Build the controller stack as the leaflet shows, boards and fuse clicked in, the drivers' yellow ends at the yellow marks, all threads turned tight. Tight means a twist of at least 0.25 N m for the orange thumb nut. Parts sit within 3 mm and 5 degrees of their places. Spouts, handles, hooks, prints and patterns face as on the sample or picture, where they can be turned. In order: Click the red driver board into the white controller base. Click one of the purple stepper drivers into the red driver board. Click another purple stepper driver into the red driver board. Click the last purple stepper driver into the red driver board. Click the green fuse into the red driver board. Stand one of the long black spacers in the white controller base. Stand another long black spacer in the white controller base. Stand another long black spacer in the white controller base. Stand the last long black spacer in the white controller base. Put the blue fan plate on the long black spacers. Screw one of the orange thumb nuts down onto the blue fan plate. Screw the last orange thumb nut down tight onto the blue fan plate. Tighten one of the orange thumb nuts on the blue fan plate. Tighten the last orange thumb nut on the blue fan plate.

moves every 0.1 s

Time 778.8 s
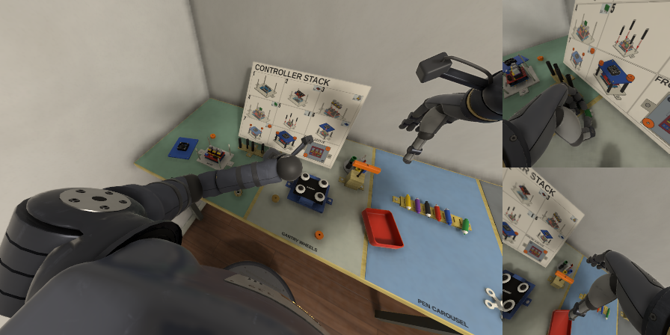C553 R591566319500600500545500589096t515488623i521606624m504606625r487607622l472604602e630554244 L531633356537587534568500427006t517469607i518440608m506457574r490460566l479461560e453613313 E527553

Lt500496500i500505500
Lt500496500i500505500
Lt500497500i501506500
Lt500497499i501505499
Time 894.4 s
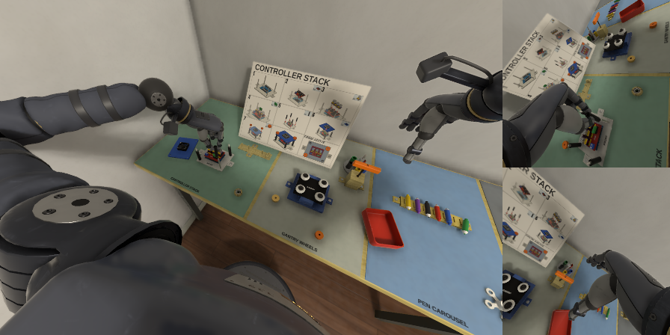C553 R591566319500600500545500589096t515488623i521606624m504606625r487607622l472604602e630554244 L471602348500600500405500468001t515465625i516444627m507456565r490458557l478459552e381548299 E527553

hold
L500500500
hold
hold
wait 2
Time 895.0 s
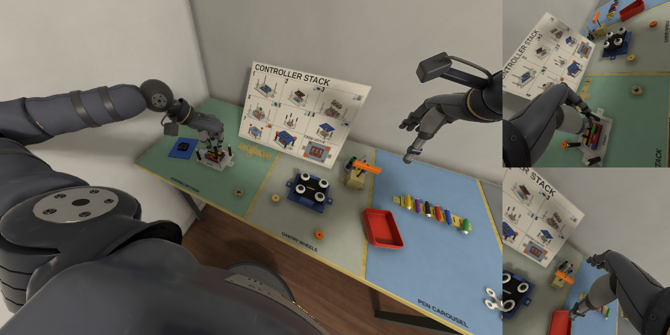C553 R591566319500600500545500589096t515488623i521606624m504606625r487607622l472604602e630554244 L471603347500600500405500468001t515465625i516444627m507456565r490458557l478459552e381548299 E527553

L500501499500500497500
L500503499500500495500
L500504500500500496500
L500505500
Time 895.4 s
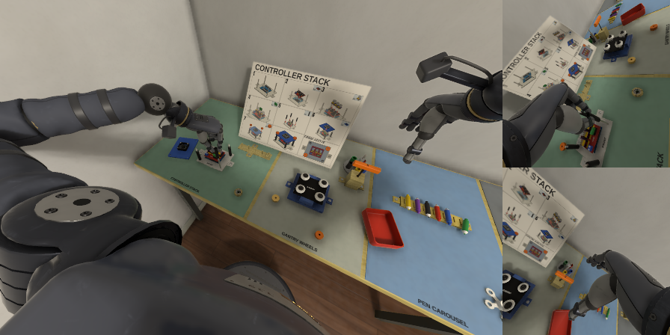C553 R591566319500600500545500589096t515488623i521606624m504606625r487607622l472604602e630554244 L472604347505600500405505468001t515465625i516444627m507456565r490458557l478459552e381547298 E527553

L500506500
L500508500
L501513500
L501518500
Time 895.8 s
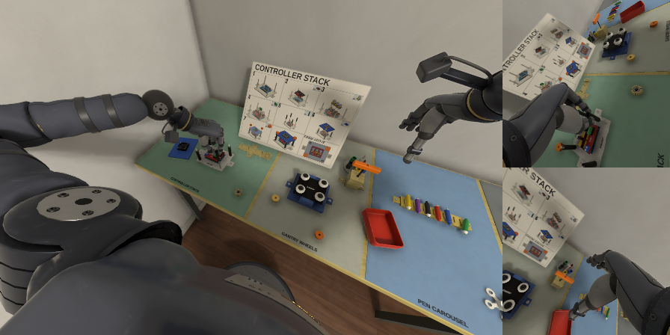C553 R591566319500600500545500589096t515488623i521606624m504606625r487607622l472604602e630554244 L472609347505600500405505468001t515465625i516444627m507456565r490458557l478459552e381547298 E527553

L500524500
L499527500
L500522500
L500514499
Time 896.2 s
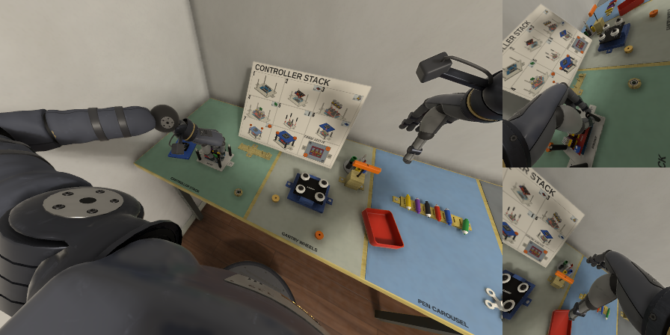C553 R591566319500600500545500589096t515488623i521606624m504606625r487607622l472604602e630554244 L472618347505600500405505468001t515465625i516444627m507456565r490458557l478459552e382550300 E527553

L500508500
L500504500
hold
hold
L500500500t501492498i502508497
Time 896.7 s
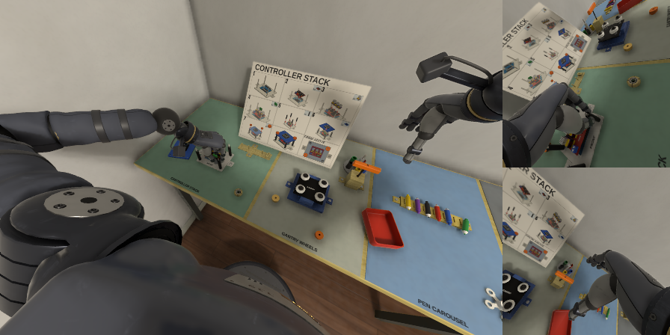C553 R591566319500600500545500589096t515488623i521606624m504606625r487607622l472604602e630554244 L472620347505600500405505468001t515465625i516444627m507456565r490458557l478459552e382550300 E527553

Lt500497499i500503499
L500495500t500501500i500499500
L500489500t500502500i499498500
L497484502500498500500t500503500i499497500
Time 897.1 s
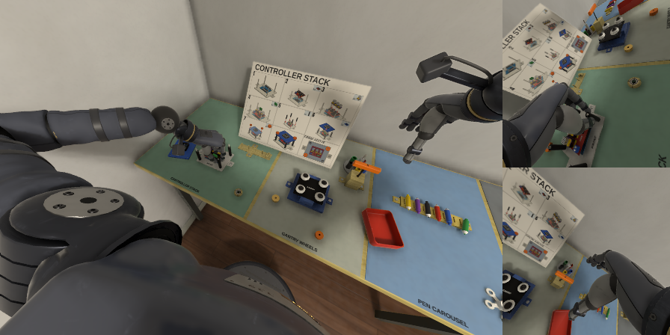C553 R591566319500600500545500589096t515488623i521606624m504606625r487607622l472604602e630554244 L472618348505600500405505468003t515467625i516442627m507456565r490458557l478459552e382550300 E527553

L493482504500496500500t500504500i499496500
L485484509500490501500t500510499i499487498m500501504r500500503l500502502
L477487515500484501500t500517499i499480497m500501505r500500504l500501504
L468492521500478501500t501516499i500481498m500500504r500501503e493487483
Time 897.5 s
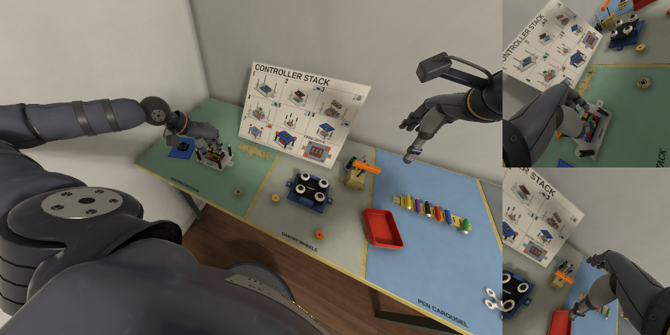C553 R591566319500600500545500589096t515488623i521606624m504606625r487607622l472604602e630554244 L465611351504600501411504455017t515476625i515431625m507457568r490459560l478460554e380545296 E527553

L461495525500474501500t500510500i500489500m500500502r500500502l500500503e493488482
L458498527499472501500m500500505r500500502
L457499528499471501500i500500501r500500502l500500502
L457503528499471502500r500500502
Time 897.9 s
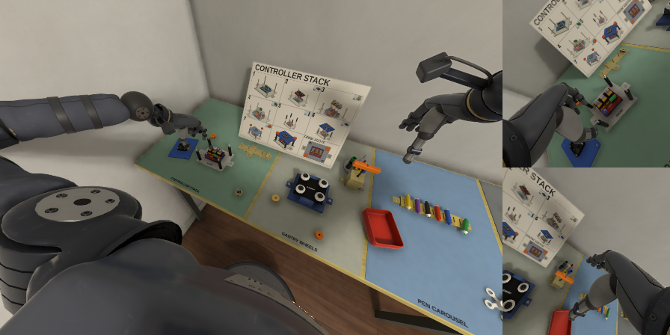C553 R591566319500600500545500589096t515488623i521606624m504606625r487607622l472604602e630554244 L448610363503600501435502424033t515486625i515420625m507457573r490459563l478460557e377540289 E527553

L458504528500472502500r500500502
L461510526500473501500r500500502l501500501
L466517523500474501500
L477522516499480501500
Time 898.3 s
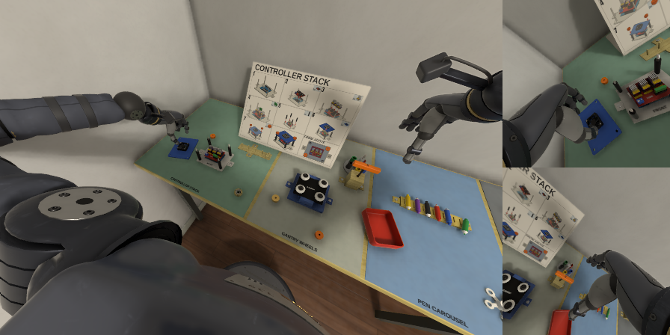C553 R591566319500600500545500589096t515488623i521606624m504606625r487607622l472604602e630554244 L431614374501600501470501405033t515486625i515420626m507457574r490459565l478460559e378540290 E527553

L487524509499486501500r500501501l500501501
L495520503500493501500
L498515500
L500507499l501500500
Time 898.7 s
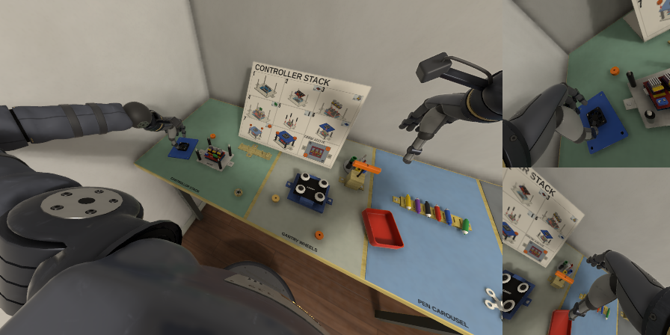C553 R591566319500600500545500589096t515488623i521606624m504606625r487607622l472604602e630554244 L428623376500600500483500402033t515486625i515420626m507457574r490460566l478461560e378543293 E527553

L501502500500500500500
L501500500
hold
hold
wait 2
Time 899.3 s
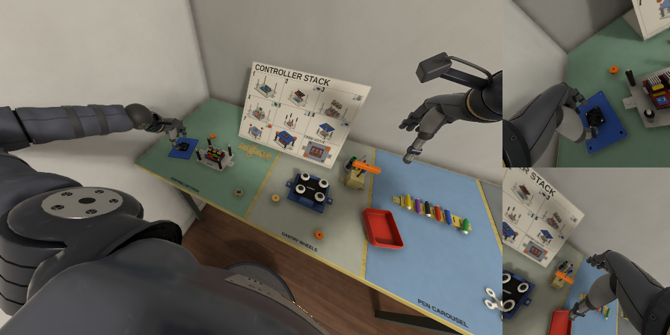C553 R591566319500600500545500589096t515488623i521606624m504606625r487607622l472604602e630554244 L428623376500600500483500402033t515486625i515420626m507457574r490460566l479461559e379543293 E527553

L500502500
L499505500
L499510499
L500512499
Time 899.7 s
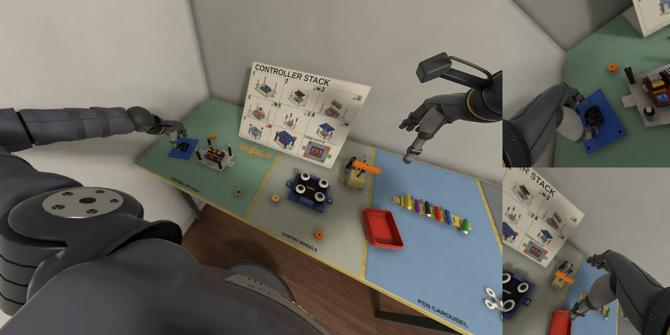C553 R591566319500600500545500589096t515488623i521606624m504606625r487607622l472604602e630554244 L428626376500600500482500402033t515486625i515420626m507457574r490460566l479461559e379544293 E527553

L500510500
L500507500
hold
hold
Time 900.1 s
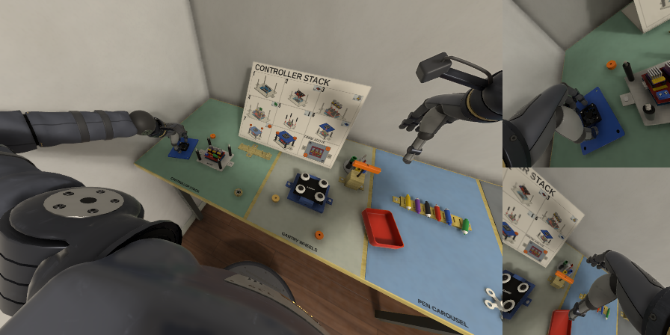C553 R591566319500600500545500589096t515488623i521606624m504606625r487607622l472604602e630554244 L428629376500600500483500402033t515486625i515420626m507457574r490460566l479461559e379545295 E527553

L500500500
hold
Lt500496500i500504500
Lt500495500i500505500
Lt500495500i500505500
Lt500495500i500506500
Lt500496500i500506500
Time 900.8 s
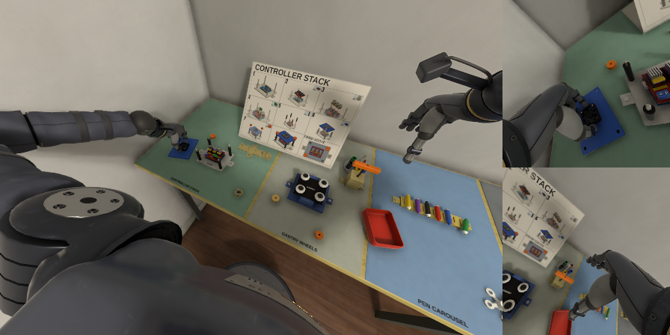C553 R591566319500600500545500589096t515488623i521606624m504606625r487607622l472604602e630554244 L428629376500600500483500402025t515481625i515426626m507457574r490460566l479461559e379545295 E527553

Lt500496500i500506500
Lt500499499i500503499
Lt501494499i501506499m500500499r500500499l500500499
Lt501489498i501510498m500500497r500500497l500500497
Lt501487498i501511498
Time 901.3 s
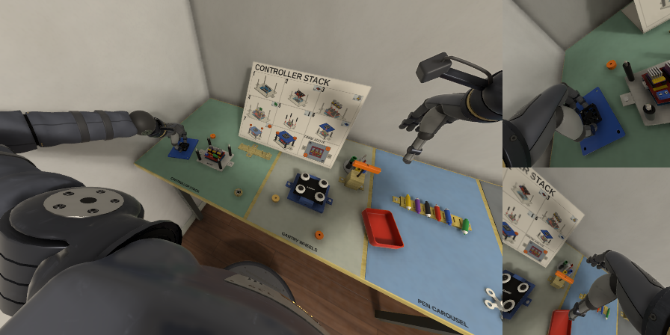C553 R591566319500600500545500589096t515488623i521606624m504606625r487607622l472604602e630554244 L428629376500600500483500402022t515480624i515429625m507457572r490460564l479461558e379545295 E527553

L500499500t501487498i502512498m500500497r500500497
L500494500m500500497r500500497l501499498
L501487500500499500500i502512497m500500497l501499498
L503479500500494500500m500500497r500500497l501499498
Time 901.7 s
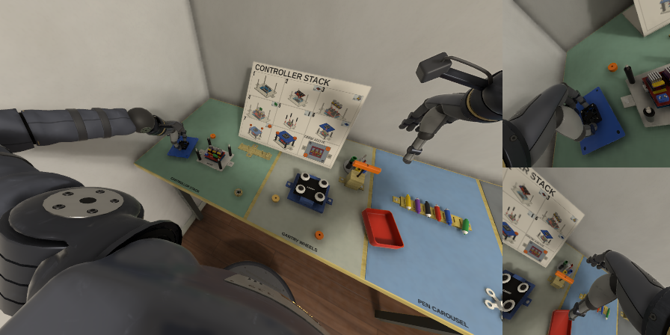C553 R591566319500600500545500589096t515488623i521606624m504606625r487607622l472604602e630554244 L428626376500600500484500401021t515479625i516429626m507457568r490460561l479460555e379544294 E527553

L506473501500488500500m500500497r500499497l500500498
L514469504500480500500
L522467507500474500500m500500497r500499497l500500498
L530470509500471500500
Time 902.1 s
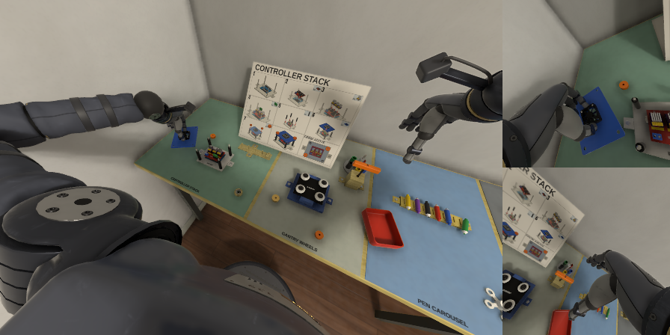C553 R591566319500600500545500589096t515488623i521606624m504606625r487607622l472604602e630554244 L435613378500600500515500401021t515479625i516429625m507457565r490459558l478460553e380546297 E527553

L536474509500470500500
L540478504500470501500m500499498r500499499l500499499
L541481496499469501500e541530548
L539486483499469500500
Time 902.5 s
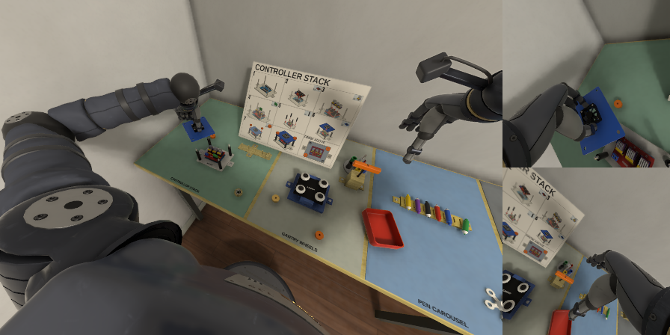C553 R591566319500600500545500589096t515488623i521606624m504606625r487607622l472604602e630554244 L451604378501600500557500418022t515479625i516429625m507456563r490458557l478459552e392559314 E527553

L534491473500471500500m500499500r499499499l500499499
L526498472500476501500e528499525
L518502476499481501500e520477520
L513504479499483500500e515465516
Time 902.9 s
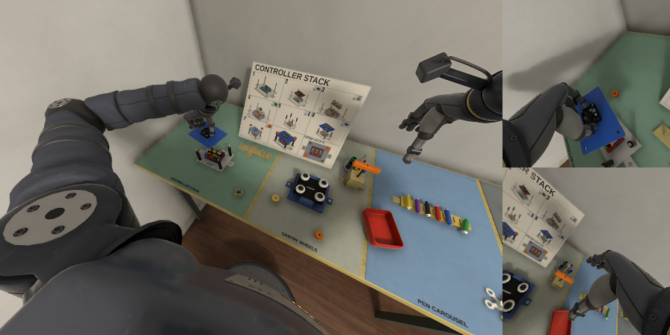C553 R591566319500600500545500589096t515488623i521606624m504606625r487607622l472604602e630554244 L461603367500600500581500441022t515479625i516429625m507455563r489457556l478458551e404559326 E527553

L510509481499485500500e513475512
L508513485500487500500e514486510
L506515490499491500500e510494507
L503514495e507499504
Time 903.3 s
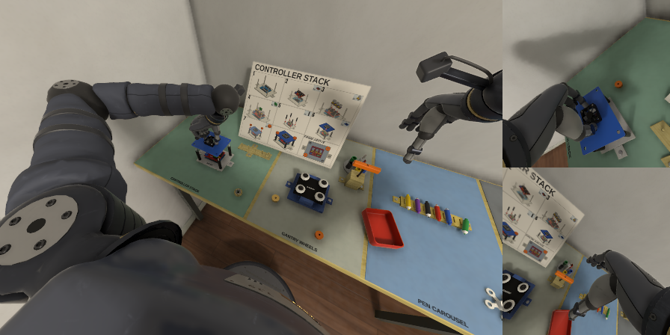C553 R591566319500600500545500589096t515488623i521606624m504606625r487607622l472604602e630554244 L464608362500600500589500455022t515479625i516429625m507455563r489457556l478458551e410552330 E527553

L501510498
L500505500500500500500
L500500500
hold
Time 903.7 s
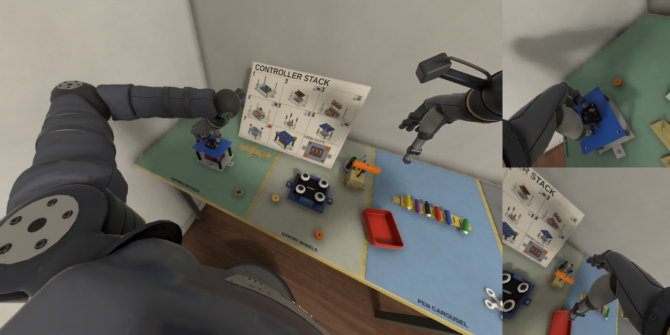C553 R591566319500600500545500589096t515488623i521606624m504606625r487607622l472604602e630554244 L464610361500600500589500455022t515479625i516429625m507455563r489457556l478458551e410552330 E527553

hold
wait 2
L499501500500499499500
L499503500499498499500
L499504500
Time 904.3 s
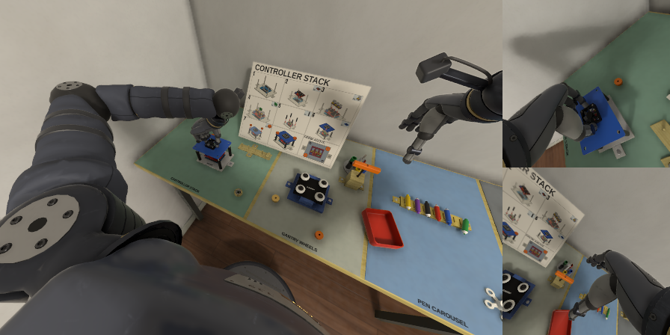C553 R591566319500600500545500589096t515488623i521606624m504606625r487607622l472604602e630554244 L464611361501600499590499456022t515479625i516429625m507455563r489457556l478458551e410552330 E527553

L500504500
L500504500
L500505499
L500507499
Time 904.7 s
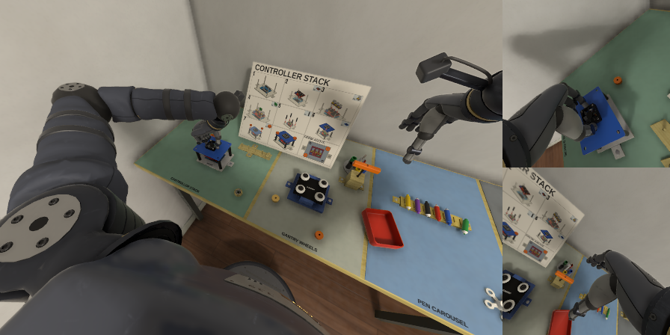C553 R591566319500600500545500589096t515488623i521606624m504606625r487607622l472604602e630554244 L464613361501600499590499456022t515479625i516429625m507455563r489457556l478458551e410553330 E527553

L500508500
L500506500
L500504500
Lt502488498i500511498
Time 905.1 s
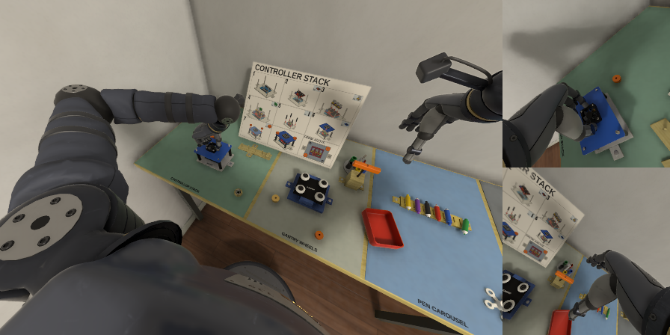C553 R591566319500600500545500589096t515488623i521606624m504606625r487607622l472604602e630554244 L464616361501600499590499456022t515479625i516429625m507455563r489457556l478458551e410554330 E527553

hold
hold
hold
Lt502490498i501509498
Lt501497500i501503500
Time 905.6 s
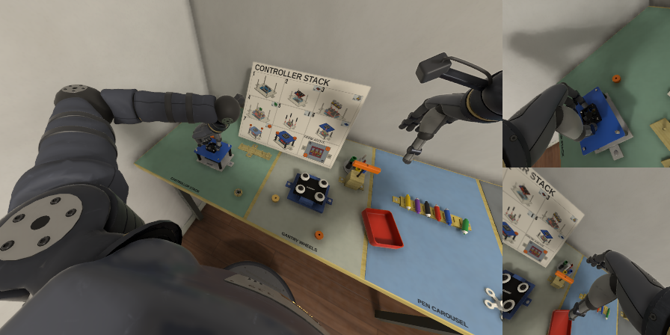C553 R591566319500600500545500589096t515488623i521606624m504606625r487607622l472604602e630554244 L464615361501600499590499456022t515479625i514429625m507455563r489457556l478458551e410554330 E527553

L500496500t500501500i500499500
L500490500t500502500i500498500
L499485502t500503500i500497500
L498483506500501500500t500504500i500496500
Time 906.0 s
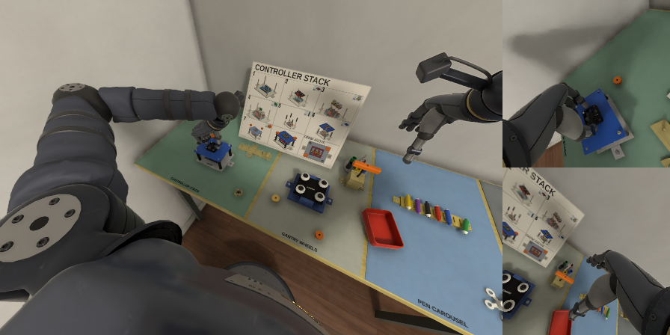C553 R591566319500600500545500589096t515488623i521606624m504606625r487607622l472604602e630554244 L464612362501600499590499456026t515482625i515427625m507455563r489457556l478458551e410553330 E527553

L497487515500502500500t500505500i500493500m500501505r500500503l501502503
L495495525500504500500t500503500i500495500m500500506r500501504l501503504
L493504536501506500500m500500506r501502507l500501504
L491510543501507500500m500500506r500501504l501502503e503498502
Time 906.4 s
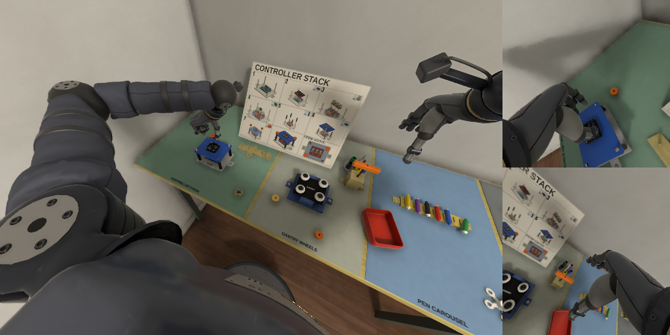C553 R591566319500600500545500589096t515488623i521606624m504606625r487607622l472604602e630554244 L462609370501600499588499452032t515486625i515421625m507455568r490458559l478460554e410552330 E527553

L491516544501507501500r500500504l501502503
L491520542501507501500m500501504r500500502l501501503
L493524533501506500500r500500502
L496524523501505500500r500500502
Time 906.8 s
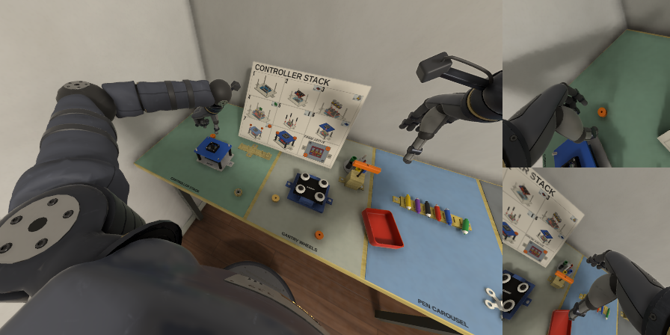C553 R591566319500600500545500589096t515488623i521606624m504606625r487607622l472604602e630554244 L458617389500600499582499443032t515486625i515421626m507456574r490459564l479461558e412553331 E527553

L498520512l500500501
L499514504l500500501
L500507500r500501501l500500501
hold
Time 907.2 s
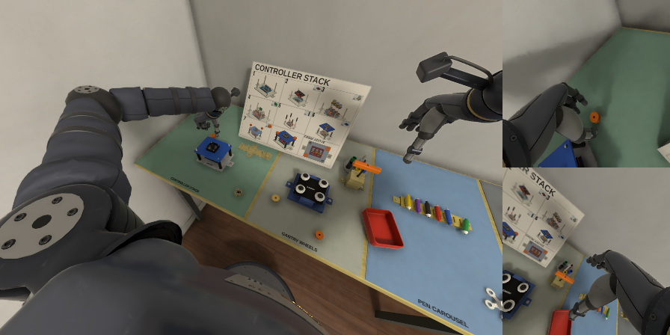C553 R591566319500600500545500589096t515488623i521606624m504606625r487607622l472604602e630554244 L457623392500600500581500441032t515486625i515421626m507456574r490459565l478461559e414556332 E527553

hold
hold
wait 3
L500502500t500495500i500505500
L500506500
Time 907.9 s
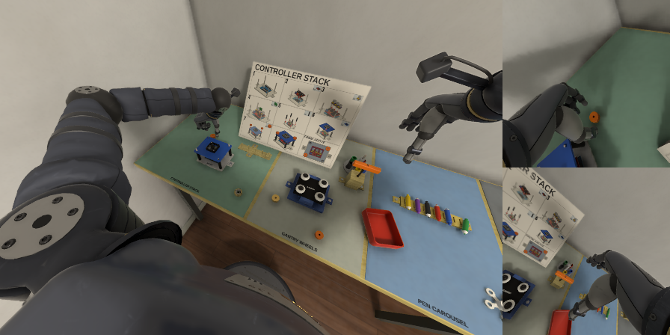C553 R591566319500600500545500589096t515488623i521606624m504606625r487607622l472604602e630554244 L457624392500600500581500441031t515485625i515422626m507456574r490460566l478461559e414556332 E527553

L500510500t500495500i500505500
L500513500t500495499i500505499
L500511500t501487497i502513497m500500498r500500498l501499498
L500508500t500499500i501500500m499500500r500499500l501500500
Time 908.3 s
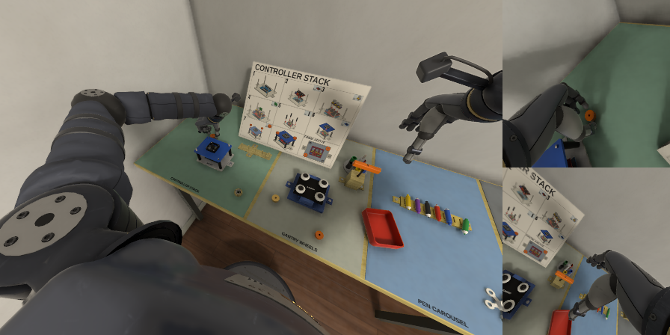C553 R591566319500600500545500589096t515488623i521606624m504606625r487607622l472604602e630554244 L457629392500600500581500441015t516475623i516433624m507456573r490460565l479461558e415558332 E527553

Li500497501r500500501
Lr500500501
Lm500500501l500500501
hold
Lt500494500i499504500
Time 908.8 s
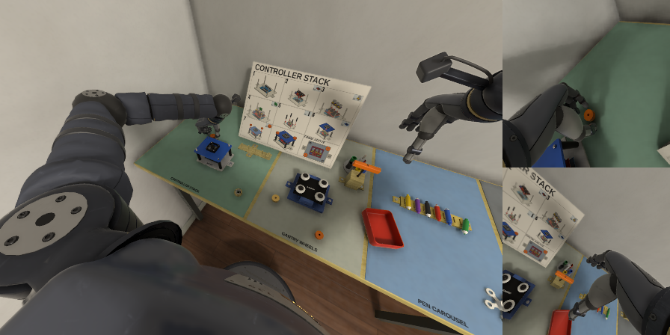C553 R591566319500600500545500589096t515488623i521606624m504606625r487607622l472604602e630554244 L457630392500600500581500441023t515479625i515427626m506456574r490460566l479461560e415558332 E527553

Li499505500
Lt500494500i500506500
Lt500495500i500506500
Lt500495500i500506500
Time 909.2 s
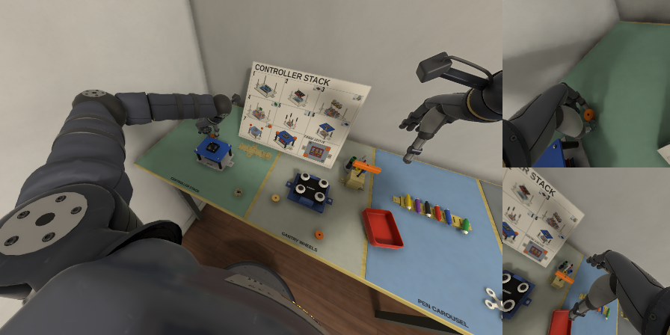C553 R591566319500600500545500589096t515488623i521606624m504606625r487607622l472604602e630554244 L457629392500600500581500441012t515472625i515434626m506456574r490460566l479461560e415558332 E527553

Lt500495500i500506500
Lt500500499i500502500
Lt500496498i501506498m500500499r500500499l500500499
Lt500493497i501508497m500500497r500500497l500500497
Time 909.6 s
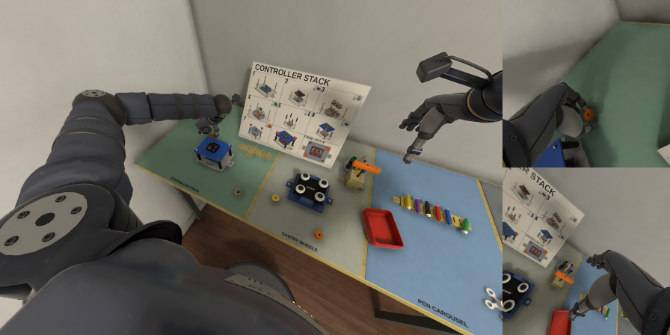C553 R591566319500600500545500589096t515488623i521606624m504606625r487607622l472604602e630554244 L457629392500600500581500441010t515471624i515436626m506456574r490460566l479461559e415558332 E527553

L500495500l501500497
L500489499500501500500t501492498m500500497r500500497e497493499
L502481497500505500500m500500497r500500497l501499497e493489497
L505476493500509500500m500500497
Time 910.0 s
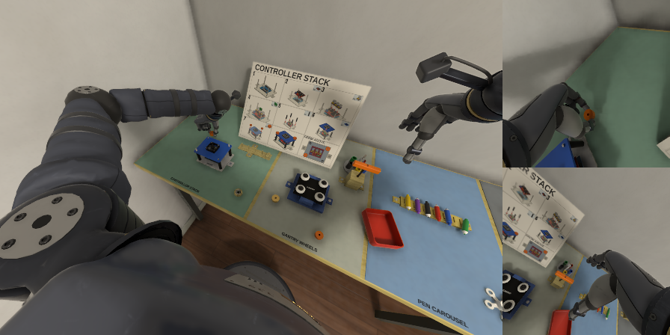C553 R591566319500600500545500589096t515488623i521606624m504606625r487607622l472604602e630554244 L458624391500600500578500437010t515471624i515437625m506456570r490460562l479461556e413556332 E527553

L512473485500516500500t500492499m500500497r500500497
L519473477500521500500m500500497r500500497l500500498
L525476469500524500500
L530481463500526500500m500500497r500499498l500499498
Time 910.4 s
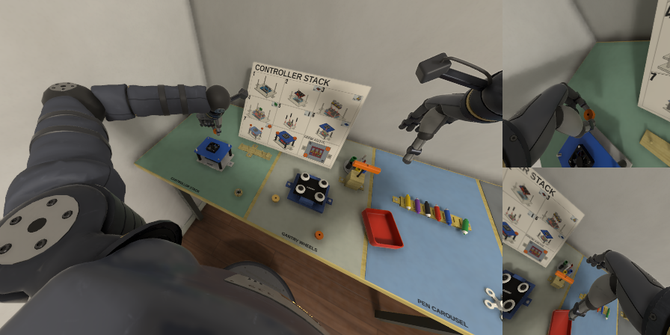C553 R591566319500600500545500589096t515488623i521606624m504606625r487607622l472604602e630554244 L467613380500600500555501417009t515470624i515436625m506456567r490460559l479460553e408552328 E527553

L531486462500526500500
Re500499500 L529489464499524500500e495494497
L523493471499518500500m500499499r499499499e498494500
L517497479499512500500
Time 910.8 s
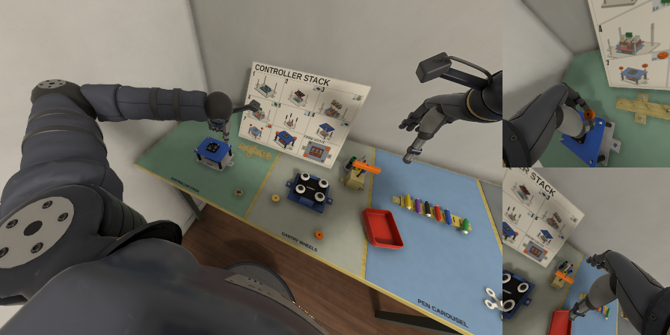C553 R591566319500600500545500589096t515488623i521606624m504606625r487607622l472604602e630553244 L478609367499600500527501404010t515470624i515436625m506456565r490459558l479459552e406550327 E527553

L510503488499506499500
L504506495500502499500
L500505499
L500502500
